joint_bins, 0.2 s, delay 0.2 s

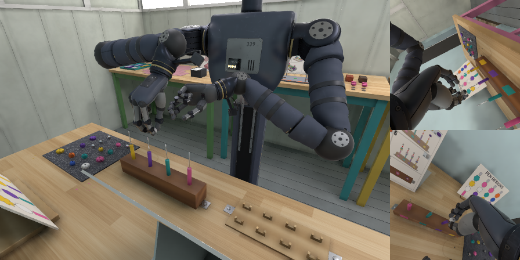R joints 83 38 -79 122 -128 101 -90, 501 -123 165, 0 0 -100, 97 -24 0, 7, tips 16 34 125, 25 56 126, 7 57 125, -10 43 56, -22 41 51. L joints 41 18 -78 135 -12 -68 -26, 408 -97 169, 96 -11 -26, 12 99 0, 28, tips 15 -25 124, 24 -69 126, 6 -68 125, -10 -40 66, -21 -39 60. Torso joints 709. Base. Camera 885 204 407, -79 -41 -46, -45 89 -3

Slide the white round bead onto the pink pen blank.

130 108 124 112 125 124 124 0 128 128 128 128 128 128 128 128 128 128 128 128 128 128 128 128 128 128 128 128 128 128 75 128 128 128 128 128 128 128 128 128 128 128 128 128 128 128 128 128 128 128
